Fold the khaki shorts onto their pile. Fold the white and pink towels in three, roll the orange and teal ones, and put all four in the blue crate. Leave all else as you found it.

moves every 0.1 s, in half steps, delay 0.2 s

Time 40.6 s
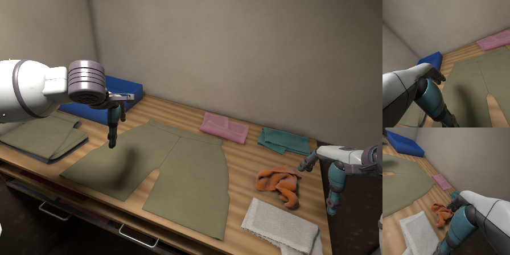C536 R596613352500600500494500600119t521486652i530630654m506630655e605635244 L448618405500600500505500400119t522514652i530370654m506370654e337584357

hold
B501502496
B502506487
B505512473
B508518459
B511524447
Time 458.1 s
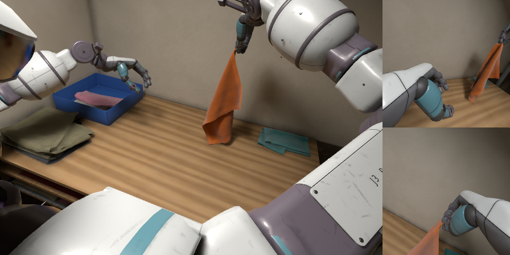C536 R550556461499596528532474591000t521554652i530570654m506557653e594545324 L459608471565570471451509413045t521475653i530409655m506410655e331611389

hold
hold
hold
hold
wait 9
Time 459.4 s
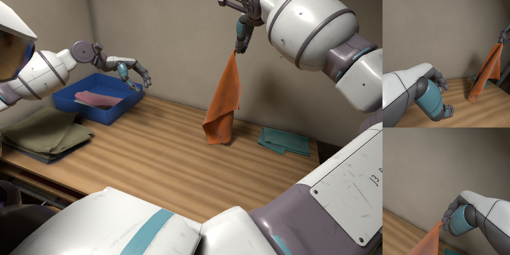C536 R550556461499596528532474591000t521555652i530570654m506557653e594545324 L459608471565570471451509413045t521475653i530409655m506410655e331611389

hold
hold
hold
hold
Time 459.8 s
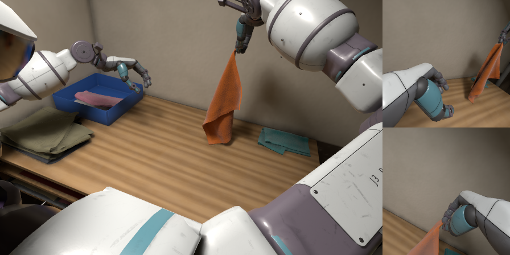C536 R550556461499596528532474591000t521555652i530570654m506557653e594545324 L459608471565570471451509413045t521475653i530409655m506410655e331611389

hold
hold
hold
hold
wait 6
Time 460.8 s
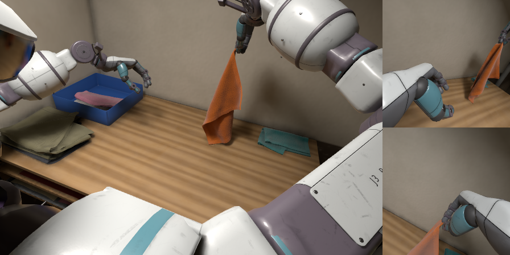C536 R550556461499596528532474591000t521555652i530570654m506557653e594545324 L459608471565570471451509413045t521475653i530409655m506410655e331611389

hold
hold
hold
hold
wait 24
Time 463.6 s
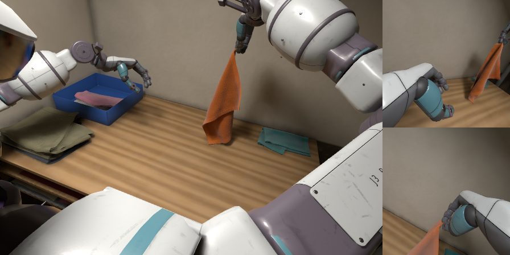C536 R550556461499596528532474591000t521555652i530570654m506557653e594545324 L459608471565570471451509413045t521475653i530409655m506410655e331611389

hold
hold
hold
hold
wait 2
